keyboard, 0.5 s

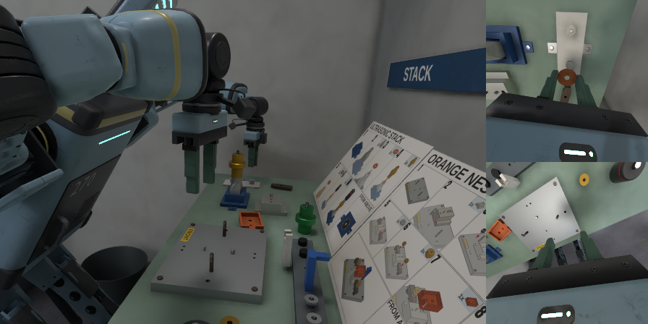R -64 175 526, 1 100 -1, -35 0 -94, 50. L 51 300 1148, -1 100 -2, 31 2 95, 34. Base. Camera 393, 1 25 97, 100 -5 0

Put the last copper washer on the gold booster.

L> a20 r86 s62 x34
